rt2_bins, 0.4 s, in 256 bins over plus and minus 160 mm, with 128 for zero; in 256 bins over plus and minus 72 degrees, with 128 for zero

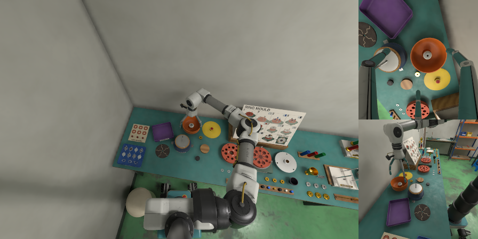R 602 -94 169, -1 0 -100, 47 -88 -1, 174, tips 0 -94 200, 81 47 200, -81 46 200. Base. Camera 44 -7 1227, 48 0 -88, -1 -100 0

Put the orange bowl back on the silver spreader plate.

0 147 118 87 128 128 128 1 128 128 128 128 128 128 128 128 128 128 128 128
